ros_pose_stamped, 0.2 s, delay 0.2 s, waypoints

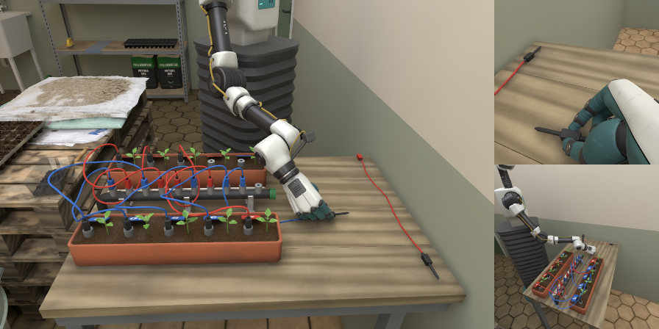R 608 -324 20, 39 54 -75, 80 -60 -1, 1, tips 15 34 124, 16 57 125, 6 44 66, -9 40 59, -21 40 53. Base. Camera 922 -945 586, -60 60 -53, 70 71 1
pose: {position: {x: 0.6080, y: -0.3239, z: 0.0202}, orientation: {x: -0.835, y: -0.420, z: -0.317, w: 0.162}}
gripper: {position: 0.0011}
thumb: {thumb_x: 0.0155, thumb_y: 0.0343, thumb_z: 0.1238}
index: {index_x: 0.0161, index_y: 0.0567, index_z: 0.1253}
middle: {middle_x: 0.0060, middle_y: 0.0441, middle_z: 0.0663}
ring: {ring_x: -0.0095, ring_y: 0.0398, ring_z: 0.0589}
little: {little_x: -0.0211, little_y: 0.0397, little_z: 0.0531}
base: {forward: 0.0000, left: 0.0000, turn_left: 0.000}

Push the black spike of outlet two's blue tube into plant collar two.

pose: {position: {x: 0.6080, y: -0.3239, z: 0.0802}, orientation: {x: -0.853, y: -0.427, z: -0.263, w: 0.145}}
gripper: {position: 0.0000}
thumb: {thumb_x: 0.0165, thumb_y: 0.0511, thumb_z: 0.1179}
index: {index_x: 0.0188, index_y: 0.0396, index_z: 0.1184}
middle: {middle_x: 0.0061, middle_y: 0.0452, middle_z: 0.0625}
ring: {ring_x: -0.0096, ring_y: 0.0407, ring_z: 0.0573}
little: {little_x: -0.0213, little_y: 0.0414, little_z: 0.0509}
base: {forward: 0.0001, left: 0.0000, turn_left: 0.001}
